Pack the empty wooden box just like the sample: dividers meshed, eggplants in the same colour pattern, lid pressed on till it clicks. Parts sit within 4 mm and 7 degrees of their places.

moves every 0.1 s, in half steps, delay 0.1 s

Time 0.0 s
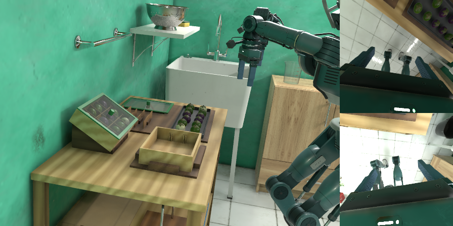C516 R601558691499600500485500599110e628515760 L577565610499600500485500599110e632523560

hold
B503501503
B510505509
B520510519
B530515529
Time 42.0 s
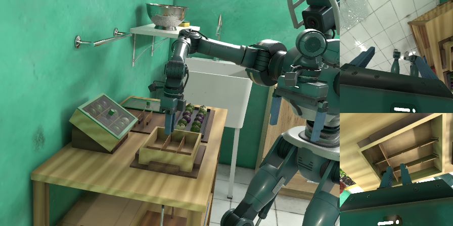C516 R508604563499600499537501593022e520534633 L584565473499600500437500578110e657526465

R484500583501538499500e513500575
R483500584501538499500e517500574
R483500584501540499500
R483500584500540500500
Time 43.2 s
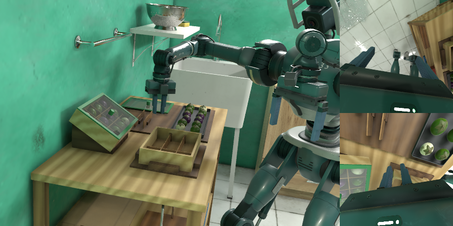C516 R496604615500600499595501532022e536542677 L584565473499600500437500578110e657526465

R465506577503540500500
R462506576501540501500
R459508574500538500500
R455510572500538500500
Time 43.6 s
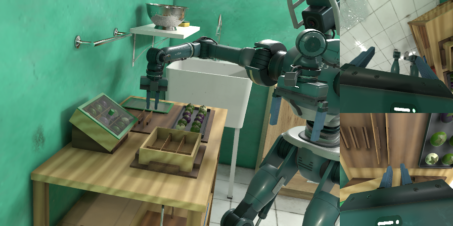C516 R489606632500600500600500504022e542546683 L584565473499600500437500578110e657526465

R455510566501532501500
R458508558501522501500
R466506545
R473506533500504500500
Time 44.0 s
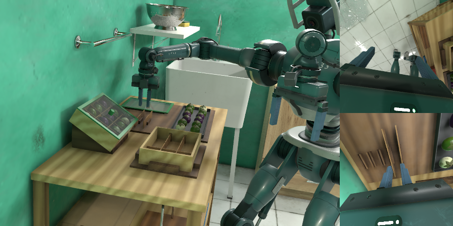C516 R480608645500600500599500484022e543547685 L584565473499600500437500578110e657526465

R482504519
hold
R499500501
hold
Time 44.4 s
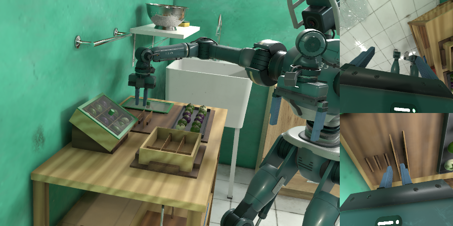C516 R477608649500600500599500483022e542546684 L584565473499600499437500578110e657526465

hold
R501516499
R501538499
R500552500
R500554500
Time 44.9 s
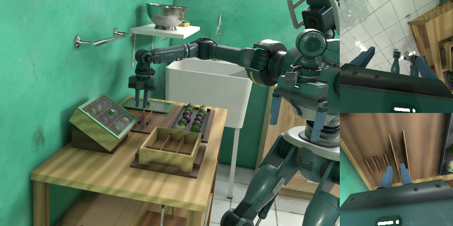C516 R477612648500600500599500483022e542547684 L584565473499600499437500578110e657526465

R500548500
R500538500
R500522500
hold
